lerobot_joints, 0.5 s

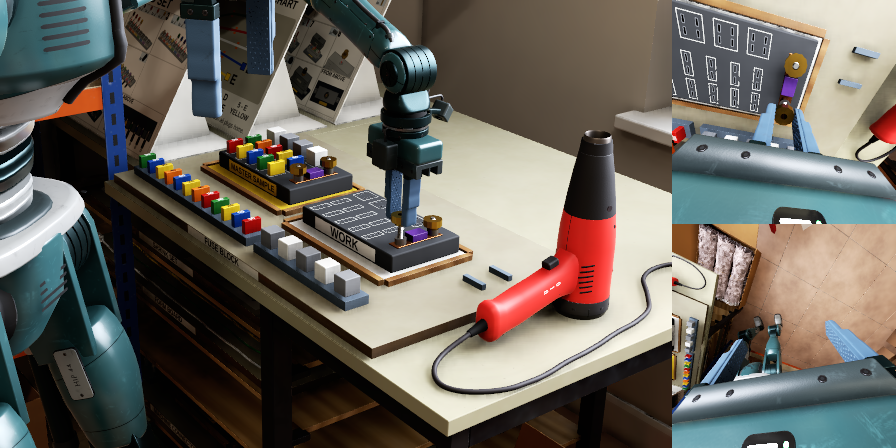R joints -20 134 32 103 -49 86 -148, 405 -299 1249, 0 0 -100, 0 -100 0, 110. L joints 68 65 -94 102 76 -69 90, 411 340 879, -1 0 -100, 78 -63 -1, 24. Torso joints 483. Base. Camera 700 -1094 1491, -24 89 -40, 96 26 1
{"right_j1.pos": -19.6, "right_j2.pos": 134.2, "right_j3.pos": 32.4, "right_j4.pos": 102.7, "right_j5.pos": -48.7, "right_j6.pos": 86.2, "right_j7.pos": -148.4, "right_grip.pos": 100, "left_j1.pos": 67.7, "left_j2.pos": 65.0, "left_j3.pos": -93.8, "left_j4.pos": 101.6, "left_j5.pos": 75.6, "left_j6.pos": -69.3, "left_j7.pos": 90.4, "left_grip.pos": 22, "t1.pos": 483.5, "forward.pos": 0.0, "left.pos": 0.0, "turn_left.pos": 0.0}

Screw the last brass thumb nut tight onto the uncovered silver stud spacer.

{"right_j1.pos": -19.6, "right_j2.pos": 134.2, "right_j3.pos": 32.4, "right_j4.pos": 102.7, "right_j5.pos": -48.7, "right_j6.pos": 86.2, "right_j7.pos": -148.5, "right_grip.pos": 100, "left_j1.pos": 67.2, "left_j2.pos": 64.5, "left_j3.pos": -93.9, "left_j4.pos": 101.1, "left_j5.pos": 75.1, "left_j6.pos": -68.7, "left_j7.pos": 90.4, "left_grip.pos": 0, "t1.pos": 483.5, "forward.pos": -0.2, "left.pos": -0.1, "turn_left.pos": 0.0}
